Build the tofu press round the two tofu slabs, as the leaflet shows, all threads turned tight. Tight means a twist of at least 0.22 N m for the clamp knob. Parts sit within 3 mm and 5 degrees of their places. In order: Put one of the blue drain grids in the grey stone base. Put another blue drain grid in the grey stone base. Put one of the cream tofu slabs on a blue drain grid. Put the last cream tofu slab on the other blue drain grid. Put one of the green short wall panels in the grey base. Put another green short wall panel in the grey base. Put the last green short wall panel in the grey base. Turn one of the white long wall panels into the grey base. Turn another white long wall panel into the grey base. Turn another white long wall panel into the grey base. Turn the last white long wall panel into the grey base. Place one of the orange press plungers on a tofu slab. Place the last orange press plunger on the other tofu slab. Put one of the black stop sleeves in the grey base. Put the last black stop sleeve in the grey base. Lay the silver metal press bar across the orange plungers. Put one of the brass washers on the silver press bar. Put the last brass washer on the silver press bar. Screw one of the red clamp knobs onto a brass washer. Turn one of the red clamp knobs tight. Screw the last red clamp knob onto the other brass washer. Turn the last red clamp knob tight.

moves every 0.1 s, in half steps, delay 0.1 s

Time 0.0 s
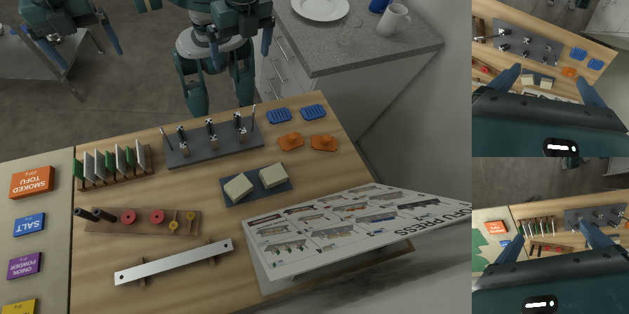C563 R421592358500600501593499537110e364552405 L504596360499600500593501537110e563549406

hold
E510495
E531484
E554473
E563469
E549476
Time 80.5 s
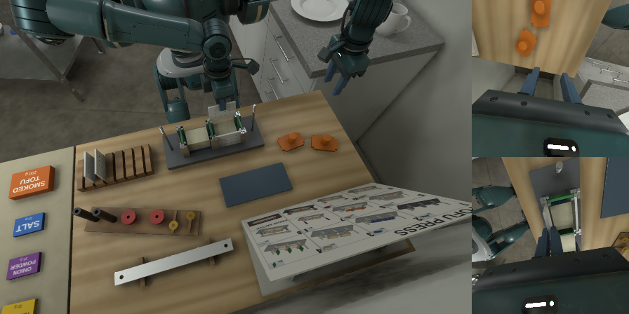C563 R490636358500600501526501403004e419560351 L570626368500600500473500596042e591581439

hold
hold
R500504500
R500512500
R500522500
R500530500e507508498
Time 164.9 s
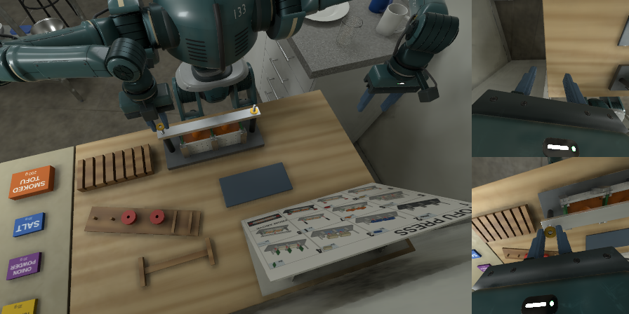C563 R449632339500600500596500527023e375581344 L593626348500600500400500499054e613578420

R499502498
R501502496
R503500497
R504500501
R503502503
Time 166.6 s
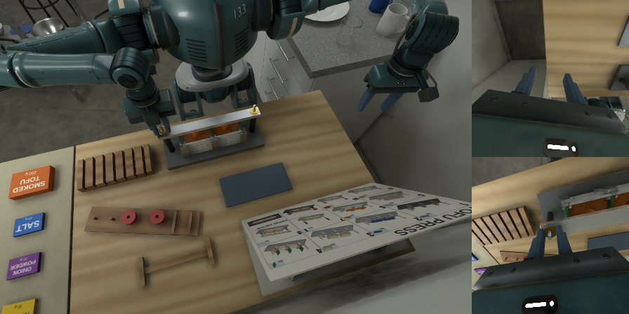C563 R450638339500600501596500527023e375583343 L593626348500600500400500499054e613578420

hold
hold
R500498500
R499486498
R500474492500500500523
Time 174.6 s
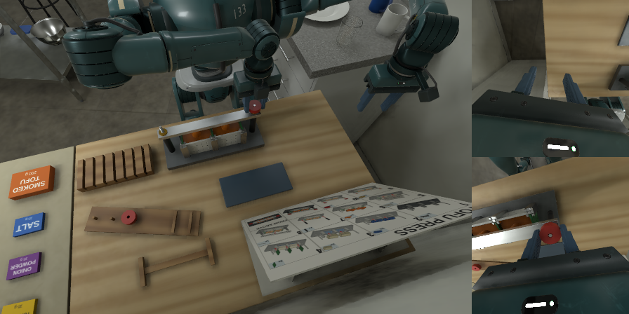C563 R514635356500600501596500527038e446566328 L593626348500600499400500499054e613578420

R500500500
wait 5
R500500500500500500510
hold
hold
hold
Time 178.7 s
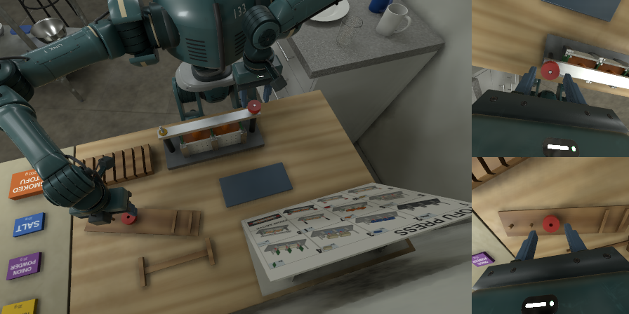C563 R426654285500600500599500513054e376591340 L514628356500600500404500473054e579548385

R504512499500492500500 L501512502500498500500
R502524499500494500500 L499520502
R500534500 L500526500
R500538500 L501522498
R502536499 L500514500500500500460
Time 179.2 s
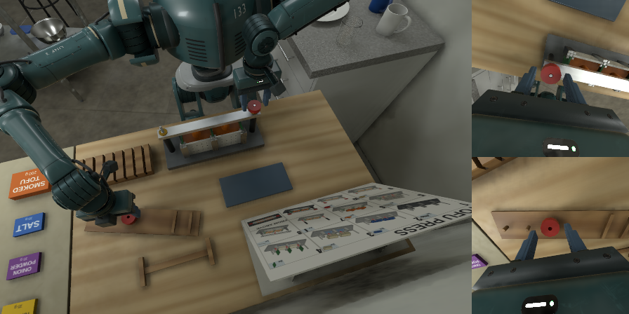C563 R426661284500600500599500517054e376594339 L514633356500600500404500472054e578550383

R501526498 L500506500500500500460
R500516500500500500460 L500502500500500500460
R499506502500500500460 L500500500500500500461
R500502500500500500460
R500500500500500500461
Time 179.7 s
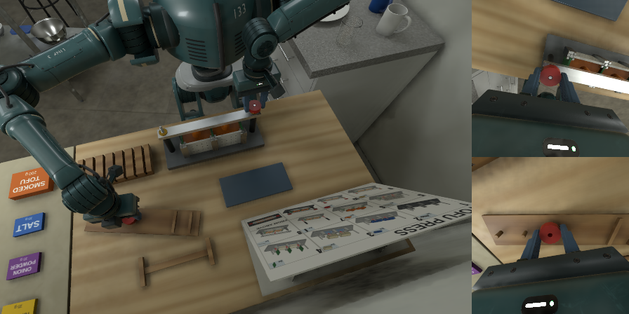C563 R426666284500600500599500517037e377595338 L514634356500600500404500472038e578550382

R500496500
R501482502
R502462507
R511432526498498499500
R519406549e483466522
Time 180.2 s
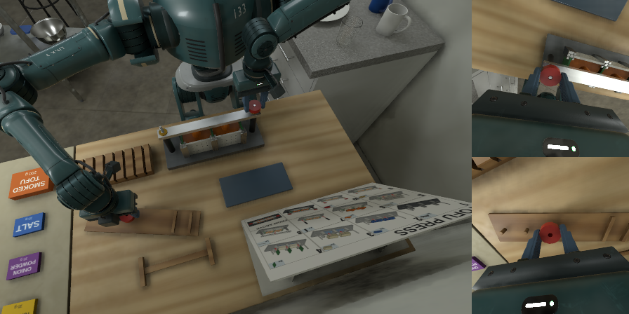C563 R428657287500600499598500518037e375593340 L514634356500600500404500472038e578550382

R526400568500496500500
R531406580502496501500
R534412586502496501500
R536416591502496501500
R542434601502494501500
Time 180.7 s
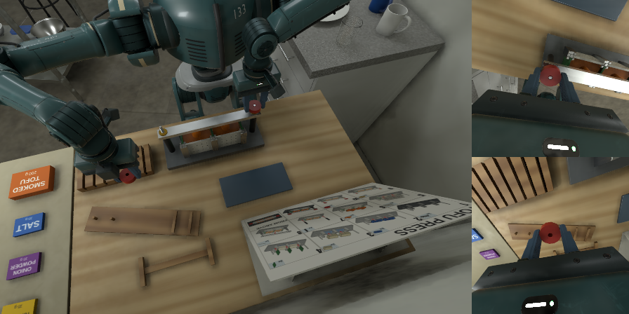C563 R436631309500600499598500521037e371585346 L514634356500600500404500472038e578550382

R546456609502494501500
R546478609502494499500e506474502
R542496601502494499500
R532512578
R521522550502498501500
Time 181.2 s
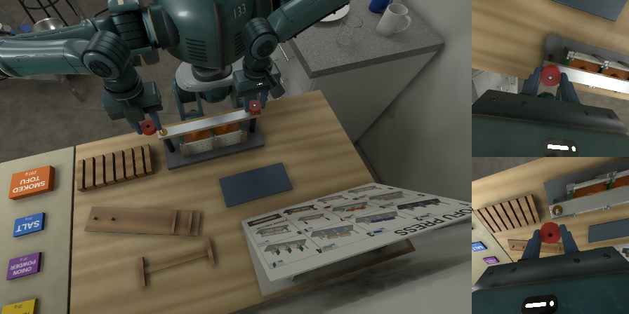C563 R447626336500600499597501526037e373579346 L514634356500600500404500472038e578550382

R512516524
hold
hold
R500500500
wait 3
R502502499
R504504499
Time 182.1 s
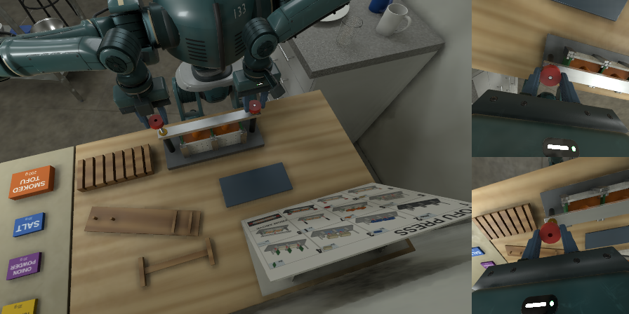C563 R449628339500600500596500527037e374579345 L514634356500600500404500472038e578550382

R504508499502500499500
R504510499
R502510499
R500510500
R500510500
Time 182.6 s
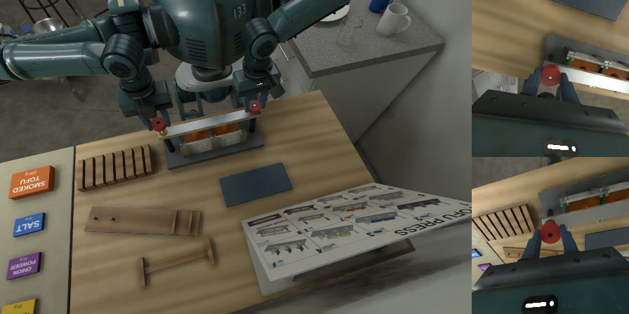C563 R449631339500600501596500527037e375580344 L514634356500600500404500472038e578550382

R500510500
R500510500
R500510500
R500512500
R500512500
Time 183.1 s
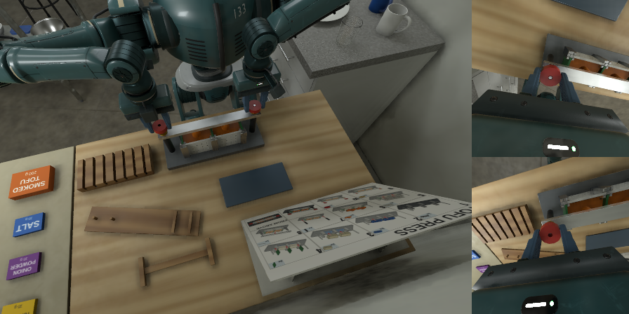C563 R449634339500600501596499527037e374582343 L514634356500600500404500472038e578550382

R500510500
R500506500
R500504500
R500506500
R500500500
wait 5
R500500500500524500500 L500500500500522500500
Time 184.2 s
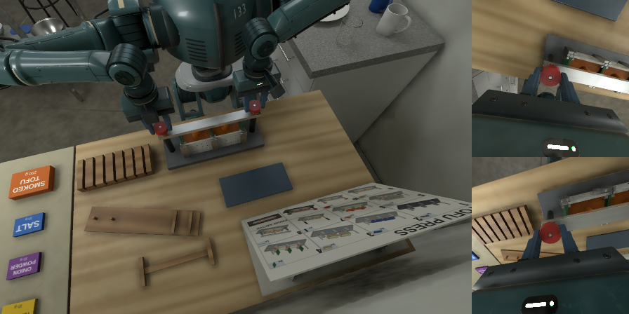C563 R449635339500600501596500527037e374582343 L514634356500600500404500472038e578550382

R500500500500552500500 L500500500500548500500
R500502500500578500500 L500502500502572501500
R500502500498598499500e499490504 L500502500502592499500
R500502500499608498500 L500502500502602499500
R500502500501610498500 L500502500502604499500e513528485
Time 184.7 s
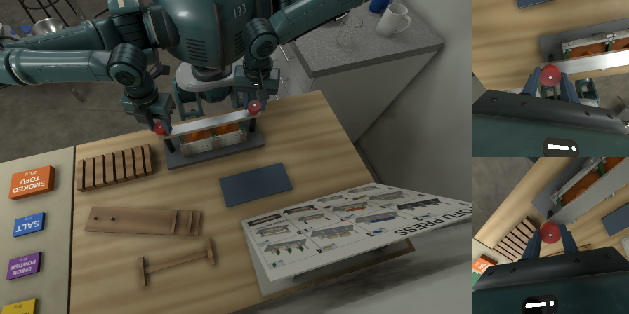C563 R449635339500600501592501461037e375581344 L514634356500600500406500534038e582557378

R500502500499610498500 L500502500501602498500
R500502500499612498500e498488508 L498502499502602501500
R502502501499610498500 L498502499502602499500
R502502501499610498500 L498502499502602499500
R502502501499610498500e501490504 L498502499502604501500e509526490
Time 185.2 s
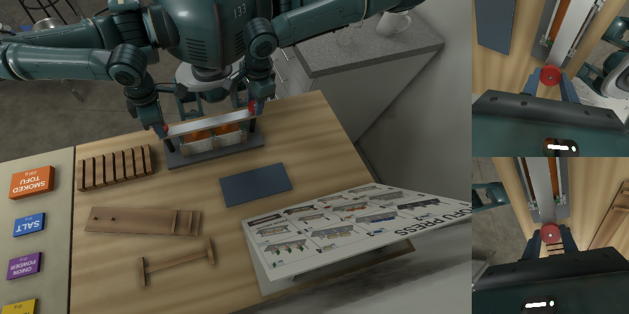C563 R449635339500600501510501401037e375578345 L514634356501600499476501597037e585565374

R502502501498610499500 L498502499502604501500
R502502501498610499500 L498502499502602499500
R502502501498608499500e501488504 L498502499504602499500
R502502501498608499500 L498502499504602499500
R502502499498610499500 L498500499502602499500e501522490
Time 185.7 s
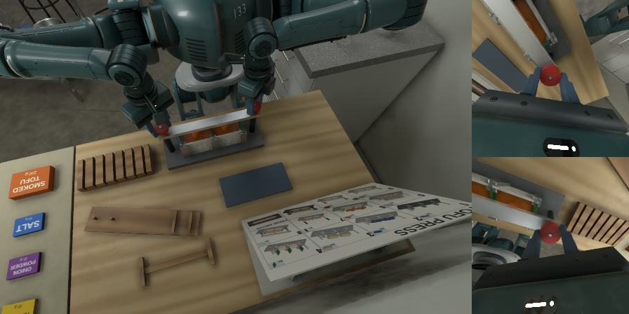C563 R449635339500600501419501442037e375575346 L514634356500600499568501573037e587573372

R502502499498610499500 L500500500502602499500
R502502499498612499500e503484505 L500500500503604497500e498518491
R502502499498610499500 L500500500501604496500
R502502499498608499500 L500500500501602498500
R502502499499610498500e502484507 L500500500501602496500e498518491
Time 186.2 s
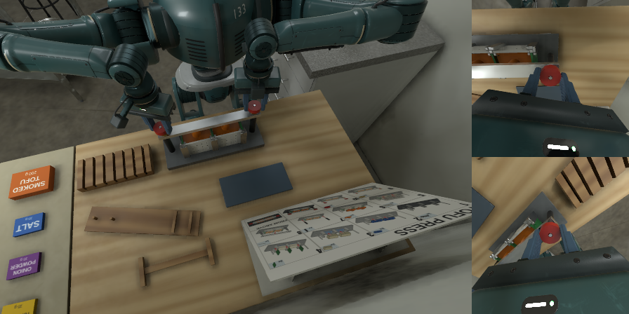C563 R449635339500600501410499543037e375572347 L514634356499600500598501483037e588580370

R502502499499606498500 L500500500501600496500
R502502499498586499500 L500500500501582498500
R502502499498558499510 L500500500501554498510
R502502499498510499500 L500500500498506499509
R500502500498460499500 L500500500498460499500e499484504
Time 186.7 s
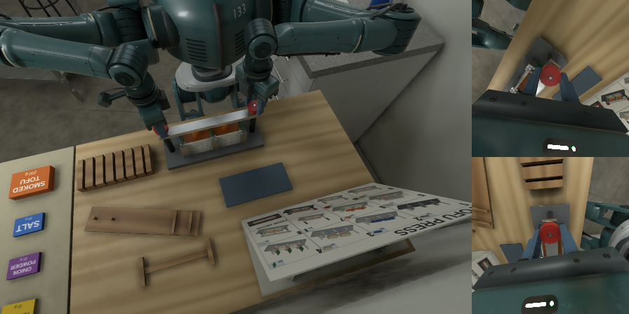C563 R450635339500600501463499593045e376570348 L514634356500600500564500423046e588583368

R498500499498420499500 L500500500500420500500
R498500499500396500500e496508499 L500500500499396502500
R500500500499388502500 L500500500498388501500
R500498500499386502500 L500500500498384501500e497472510
R500500500502386501500 L500500500499386502500
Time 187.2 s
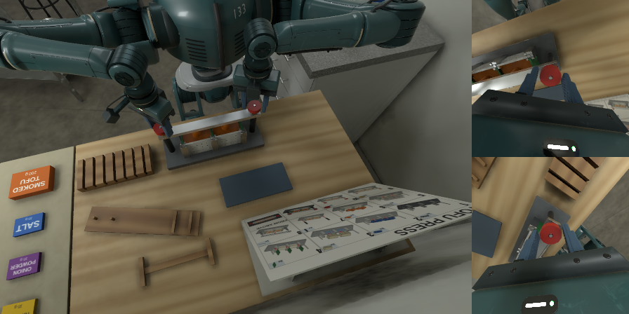C563 R450635339500600500405500532047e375573347 L514634356500600499600500499046e587577370

R500500500500386500500 L500500500499386502500
R500500500499384502500e499508496 L500500500498384501500e495470509
R500500500499384502500 L499500502498384501500
R500500500500386500500 L500500500498386501500e495470511
R500502500502386501500 L500500500499386502500
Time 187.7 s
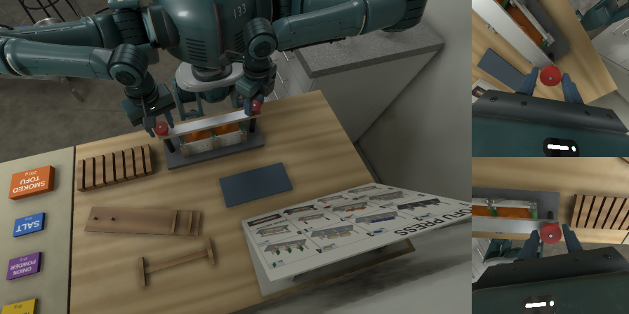C563 R450635339500600500429500430047e375576345 L514634356500600499545501589046e586569373

R500500500501386502500e501508498 L500500500499386502500e492470512
R500500500500384500500 L500502500498384501500
R500500500500384500500 L500500500498384501500
R500500500500384500500e499506498 L500500500499386502500e488466513
R500500500499386502500 L500500500499386502500
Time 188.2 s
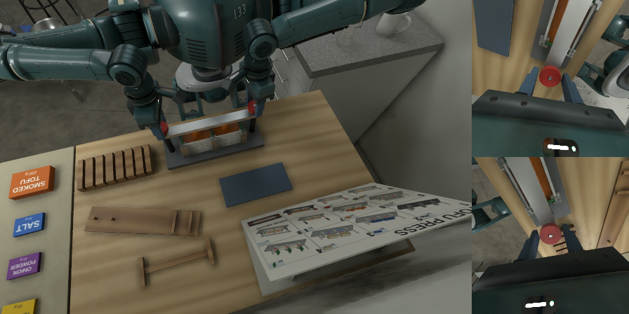C563 R450635339500600501531501405047e375579344 L514634356500600499441500580046e584561377

R500500500499386502500 L500500500498384499500
R500502500502386501500e499510498 L499500502498386499500e481464517
R498500499502384501500 L500498500498386501500
R500500500499384502500 L500500500498384501500
R500500500499384502500e501506496 L500500500499384502500e473462521
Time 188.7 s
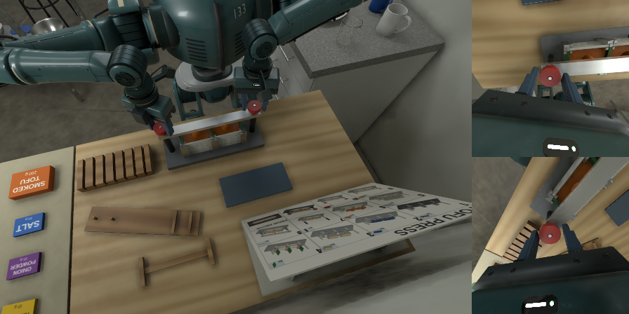C563 R449635339500600501599500485047e375582343 L514634356500600499402500483046e579551381

R500500500500386500500 L500500500500386500500
R500500500500386500500 L499500502498386499500
R500500500499386502500e501506496 L500500500498386499500
R500500500499388502500 L502500501498388501500
R500500500499410502500 L502500501498410501500
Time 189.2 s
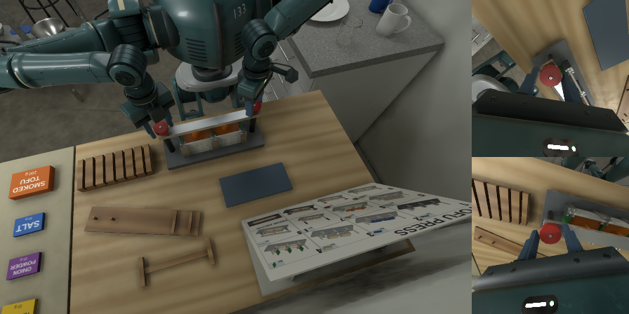C563 R449635339500600500558500581047e374584342 L514634356500600500471500404046e569540388

R500500500502436501500 L499500502500436500500
R500500500500466500500 L500500500500466500500
R500500500500490500500
R500500500500498500500
hold
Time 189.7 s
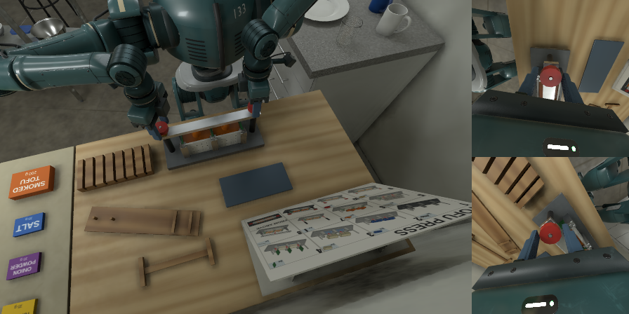C563 R450635339500600501521499598047e375586342 L514634356500600499512499401046e566537390

hold
R500500500500526500460e501490502 L500500500502524501460
R500500500500554500460 L500500500502552501460
R502500501500582500460 L500500500500582500460
R500500500500604500490 L499500502501604498490
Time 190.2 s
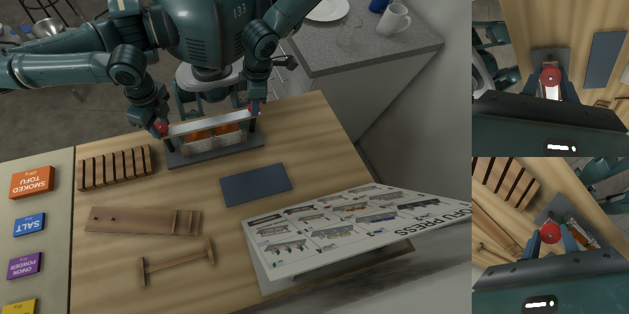C563 R449635339500600501547499588037e375584342 L514634356500600500484500401037e571541387

R500500500501614498490e500488506 L499500502502612499490
R501500498499616498490 L500500500502614499490
R501500498498616499500 L500500500502614499500e525536478
R501500498499618498500 L500500500503614497500
R501500498499616498500e498490506 L500500500503614497500
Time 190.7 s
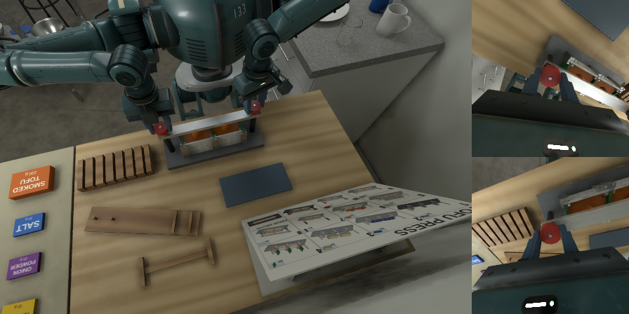C563 R449635339500600501600500499037e375582343 L514634356499600499405499467036e579552381

R500500500499616498500 L500500500503614497500
R501500498499618498500 L500500500501616496500
R501500498498616499500e499490504 L500500500501614496500e511528484
R501500498496616499500 L500500500501614496500
R501500498496616499500 L500500500501614496500
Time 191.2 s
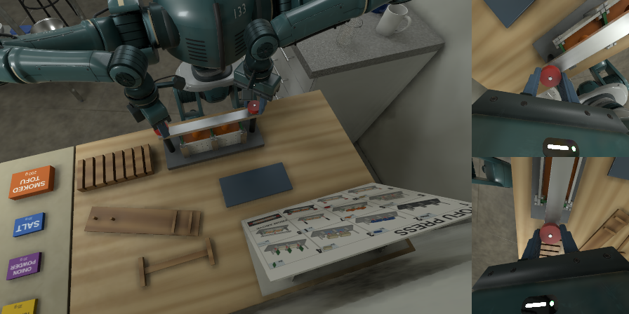C563 R449635339500600502542502409037e375579344 L514635356500600500428500570036e584562376

R500500500496616499500e500486506 L500500500501614498500e508526488
R500500500496616499500 L500500500501614498500
R500500500496614499500 L500500500501614498500
R500500500498616499500e505486505 L500498500502614499500
R500500500498616499500 L500498500503614497500
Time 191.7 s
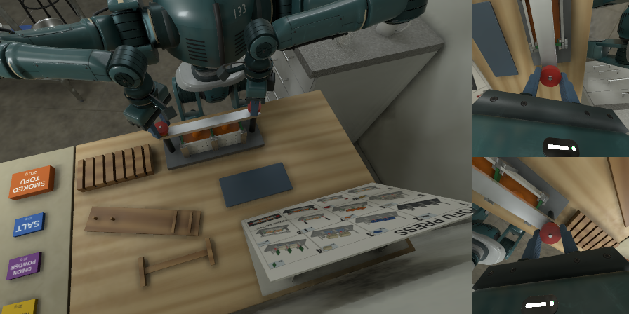C563 R449635339501600502437502422037e375576346 L514635356499600499530501596036e587571373

R500500500498616501500 L500498500501614496500e499520489
R500500500498616501500 L500498500501614496500
R502500501498616499500e505482505 L500498500503614497500
R502500501498616499500 L500498500503614497500
R502500501498616499500 L500498500501614496500e494516490
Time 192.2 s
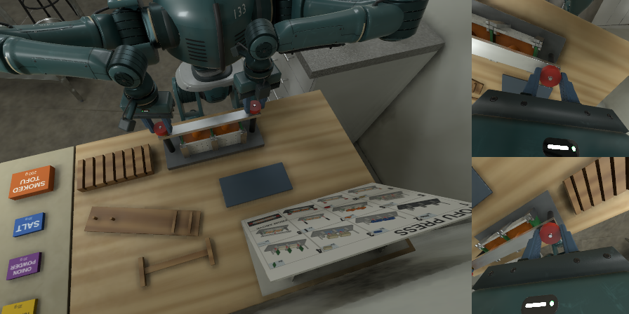C563 R449635339500600501403500522037e375573347 L514635356499600499599501517036e588578370

R502500501498616499500 L500498500501614496500
R502500501498612499500e505482505 L500498500501610496500
R502500501498592499500 L500498500499590496500
R502500501498560499510 L500498500499560496510
R502500501498510499500 L500498500499510496500
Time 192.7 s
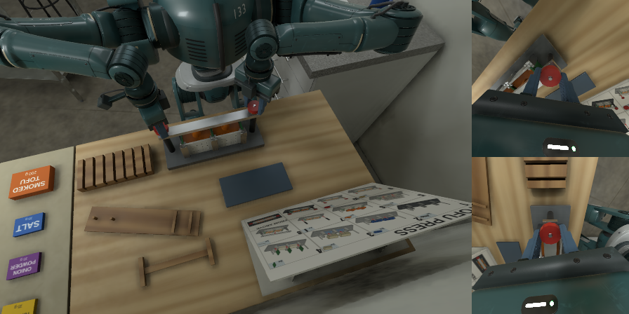C563 R449635339500600501464499593037e376570348 L514635356499600500570501429036e588583369

R500500500500460500500 L500500500499460498500
R498500499499422502500e499506496 L500502500498422499500e498478506
R501500498499396502500 L500500500498396499500
R500500500500386500500 L500500500499386502500
R500500500500384500500e497514497 L500500500499384502500e499474510
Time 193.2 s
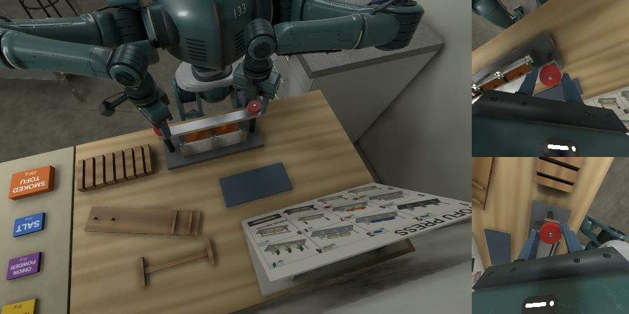C563 R450635339500600501418500557047e375573347 L514635356501600500598499481046e587579369

R500500500499384502500 L500500500498384501500
R500500500499386502500 L499500502498386501500
R500500500502386501500e497510497 L500500500499386502500e495472509
R500500500502384501500 L500500500499384502500
R500500500500386500500 L500500500498386501500
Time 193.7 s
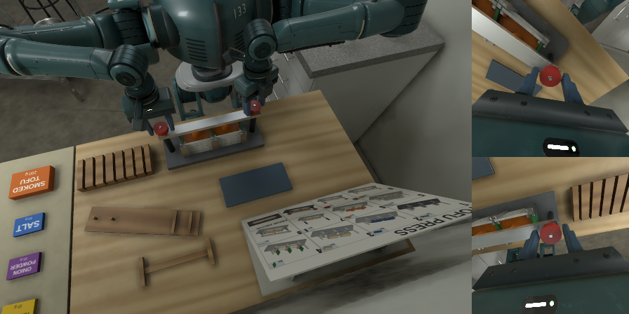C563 R450635339500600501413501451047e375576345 L514635356500600500560500580046e586571372

R500502500500386500500e499510498 L500500500498386501500e492470512
R500500500499384502500 L500500500499384502500
R500498500499386502500 L500500500499386502500
R500500500500386500500e499510498 L500500500498386499500e488468513
R498500499500384500500 L500500500498384499500
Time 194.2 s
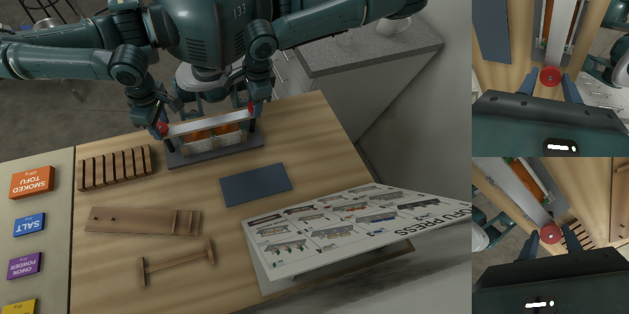C563 R450635339500600501504501400047e375579344 L514635356500600500456500590046e584563375

R498500499500386500500 L500498500498386501500e487466517
R500500500501386502500 L500498500498386501500
R500500500501384502500e501504496 L499500502498386501500
R500500500500386500500 L500500500498386501500
R500500500500386500500 L502500501499384502500e477462521
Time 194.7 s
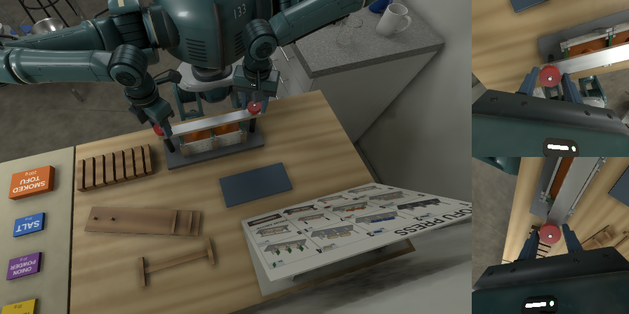C563 R449635339500600501591500459047e374581344 L514635356500600499400500501046e580554380

R500502500499384502500 L500500500499384502500
R500500500499384502500e501506496 L500500500498386499500
R500500500501386502500 L500500500498386499500
R500500500501386502500 L500500500498386501500
R500500500500388500500e500506500 L499500502499390502500
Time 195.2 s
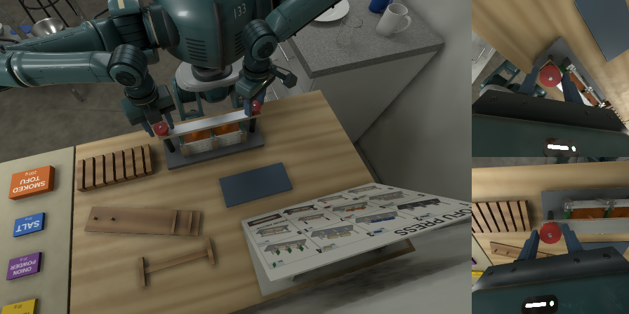C563 R449635339500600501578500563047e375584342 L514635356500600499455500411046e572543386

R500500500500410500500 L499500502500410500500
R500500500500436500500 L500500500500436500500
R501500498500466500500 L501500498500466500500
hold
R500500500
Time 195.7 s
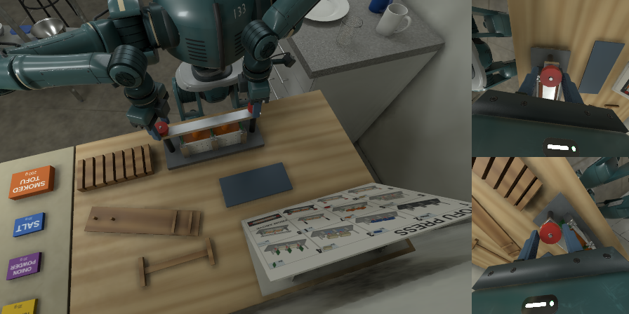C563 R449635339500600501526499597047e374585342 L514635356500600500516500401046e567538389

R499500502500500500500
R500500500500504500460 L499500502500504500460
R500500500500524500460 L500500500500524500460
R500500500500550500460 L500500500500552500460
R500500500500582500490e501490502 L499500502500582500500
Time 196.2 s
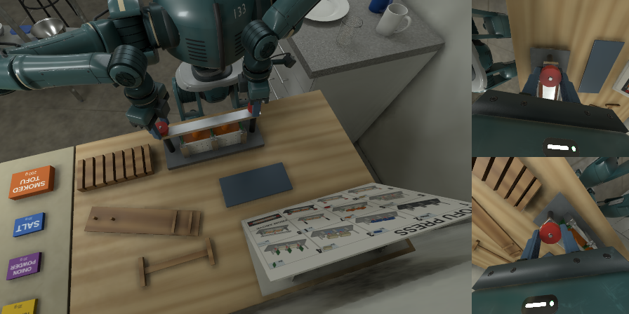C563 R449635339500600501538499592038e374585342 L514635356500600500502500400038e569540388

R500500500498606499490 L499500502502604499500
R500500500498614499490 L499500502502614499500e532536476
R500500500501616498500 L500500500502616499500
R500500500499616498500e498490506 L500498500504614499500
R500500500498616499500 L500498500504614499500
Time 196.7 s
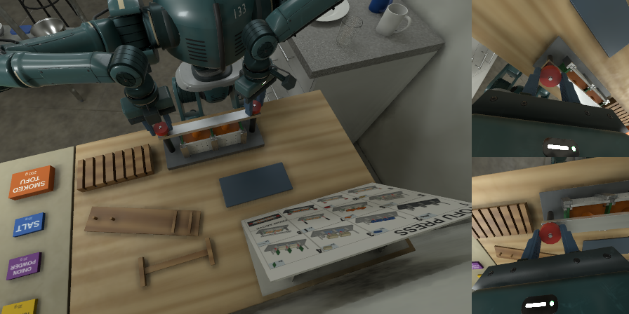C563 R449636339500600501599500515038e374582343 L514635356500600499416500446038e578550382

R500500500501616498500 L500498500502614499500
R500500500501616498500e501488504 L500500500502616499500e516532482
R500500500499616498500 L500498500503616497500
R500500500499616498500 L500498500501616496500
R500500500499616498500e500490506 L500498500501614498500
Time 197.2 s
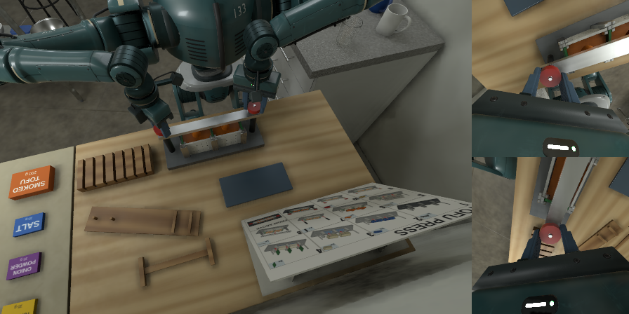C563 R449636339500600501557501418038e375580344 L514635356500600500414500551037e584561377

R502500501499616498500 L500500500501614498500
R502500501499616498500 L500498500501614496500e506524487
R500500500499616498500 L500498500501614496500
R500500500498616499500e500486506 L500498500501616498500
R500500500498614499500 L500498500501616498500e507524491
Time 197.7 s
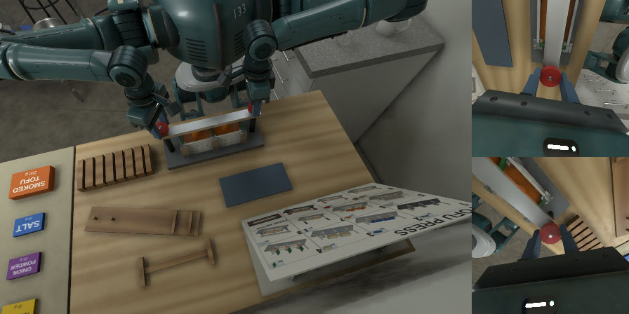C563 R449636339500600501451501413037e375577345 L514635356500600500507500600037e586569373

R500500500498616499500 L500498500502616499500
R500500500498616499500 L500498500502616499500
R502500501500616500500e503484503 L500498500502614499500e505524491
R502500501500616500500 L500498500502614499500
R502500501500616500500 L500500500502614499500e500522492
